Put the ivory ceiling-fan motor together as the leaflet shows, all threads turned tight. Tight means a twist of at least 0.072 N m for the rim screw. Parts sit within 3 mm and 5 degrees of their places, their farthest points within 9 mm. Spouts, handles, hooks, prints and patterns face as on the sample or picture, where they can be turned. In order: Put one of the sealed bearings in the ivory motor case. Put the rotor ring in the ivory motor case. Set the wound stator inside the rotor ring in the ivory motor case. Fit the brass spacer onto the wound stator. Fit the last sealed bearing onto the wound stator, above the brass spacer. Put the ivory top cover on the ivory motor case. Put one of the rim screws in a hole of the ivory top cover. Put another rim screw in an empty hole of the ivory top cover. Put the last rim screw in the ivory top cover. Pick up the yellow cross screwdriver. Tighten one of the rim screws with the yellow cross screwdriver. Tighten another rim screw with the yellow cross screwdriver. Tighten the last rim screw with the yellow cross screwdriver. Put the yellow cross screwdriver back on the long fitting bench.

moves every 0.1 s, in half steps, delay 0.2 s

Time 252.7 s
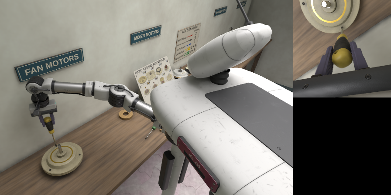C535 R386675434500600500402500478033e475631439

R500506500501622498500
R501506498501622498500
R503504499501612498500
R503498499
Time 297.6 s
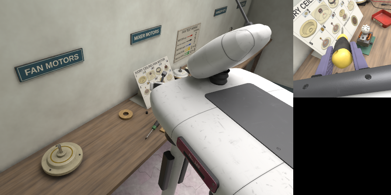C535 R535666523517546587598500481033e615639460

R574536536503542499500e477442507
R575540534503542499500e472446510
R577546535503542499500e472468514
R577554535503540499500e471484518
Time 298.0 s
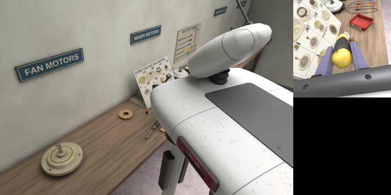C535 R550673531542543580588500453033e610627461

R578562533500540500500e474502521
R576570533500540500500e469506526
R574582530500540500500e469524530
R569590528498538499500e464528533
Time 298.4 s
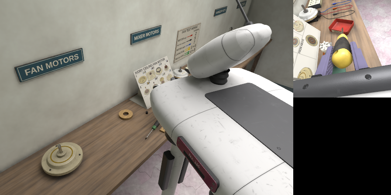C535 R566685538563543565571500430033e605626465

R558596523497532501500e467538531
R545592518499524502500e475548526
R527576509499514502500e486546517
R511558504
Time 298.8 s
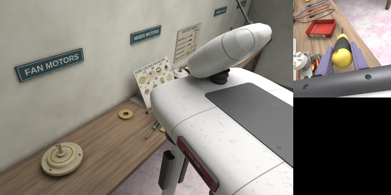C535 R578704543576543548553500415033e599633471

R497548497
R490548493500500500500
R484556491
R483560493
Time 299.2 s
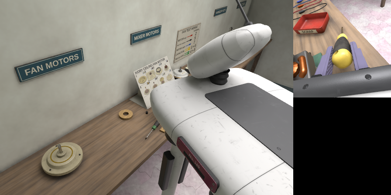C535 R579715542578542546551500414034e596640474

R487554494
R493542496
R497524497
hold
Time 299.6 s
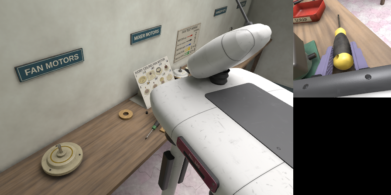C535 R577725541578543546551500414033e594648475

hold
R501502498
R500500500497500501513
hold
hold
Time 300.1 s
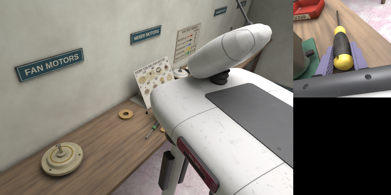C535 R577726541577543546551500414033e594648475

hold
hold
hold
R501496498
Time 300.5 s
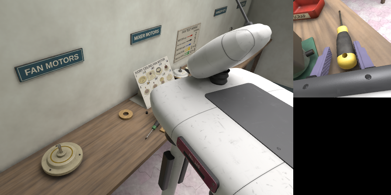C535 R577726541577544546551500414046e594648475

R497486497499498502500
R494474494499496504500
R495464490496494505500
R500458485496492507500
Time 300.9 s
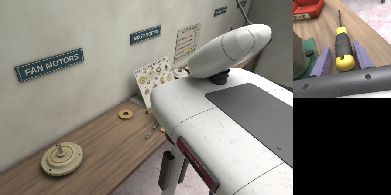C535 R576724541576545546552500414046e595646475

R510448480495488509500
R521438473493486510500
R526432471493486510500
R526436472493488508500
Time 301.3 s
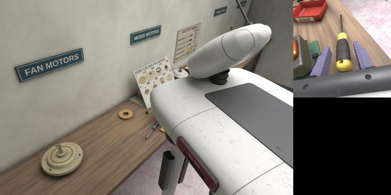C535 R577715537571550550558500418046e603636469

R519450479494490506500
R515466486494492505500
R507482492497496503500
R503494497
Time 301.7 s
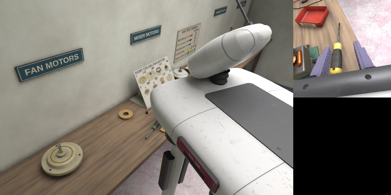C535 R582703532563556553564500423046e612625459

hold
hold
hold
hold
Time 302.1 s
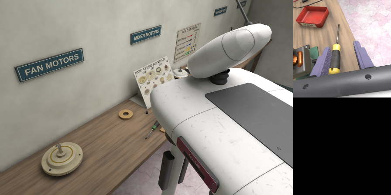C535 R582702532562557553565500424046e613624458

hold
hold
hold
hold
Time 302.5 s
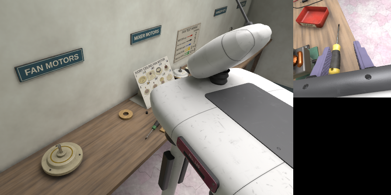C535 R582702532562557553565500424046e613624458

hold
hold
hold
hold
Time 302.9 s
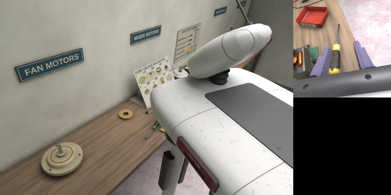C535 R582702532562557553565500424046e613624458

done
